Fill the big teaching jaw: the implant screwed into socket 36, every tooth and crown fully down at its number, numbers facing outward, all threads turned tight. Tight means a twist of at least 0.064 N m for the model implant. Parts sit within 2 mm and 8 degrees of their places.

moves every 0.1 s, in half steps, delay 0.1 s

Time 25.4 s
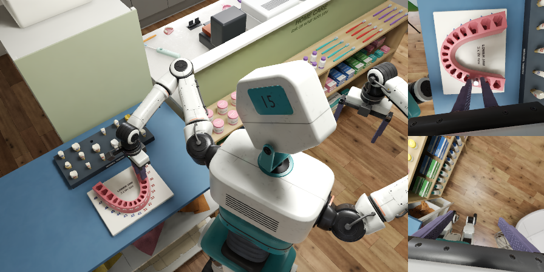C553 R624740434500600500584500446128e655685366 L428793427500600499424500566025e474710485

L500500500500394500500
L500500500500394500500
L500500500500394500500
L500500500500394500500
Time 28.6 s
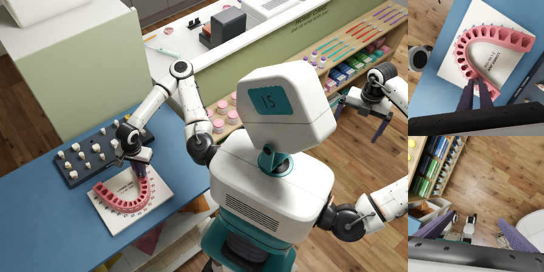C553 R624740434500600500584500446128e655685366 L428793427500600500406500535014e474712485

L499500499499606501500
L499500499500606500500
L499500499500606500500
L499500499500606500500
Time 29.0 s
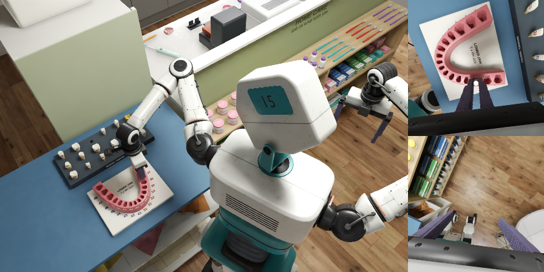C553 R624740434500600500584500446128e655685366 L428793427500600500469500595014e474709485

L497500500500606500500
L497500500501606501500e497498500
L497502500501608501500
L497502500500608500500
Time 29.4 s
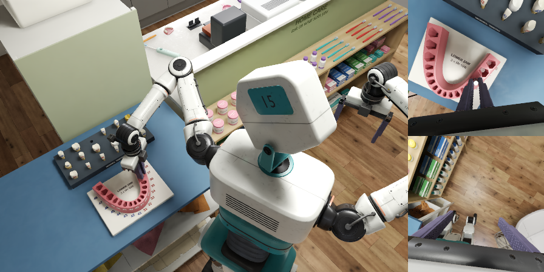C553 R624740434500600500584500446128e655685366 L428793427500600500538500592014e474708484

L497502500500606500500
L499502501501606501500
L499502501500606500500
L499502501500606500500
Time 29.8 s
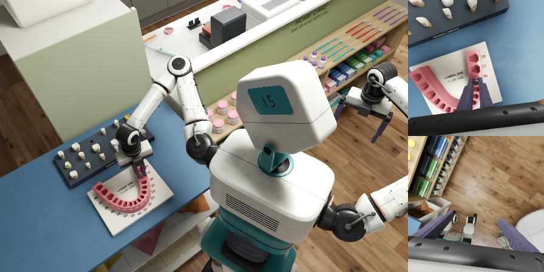C553 R624740434500600500584500446128e655685366 L428793427500600500596500527014e473705483

L499502501500598500500
L499502501500562500500
hold
hold
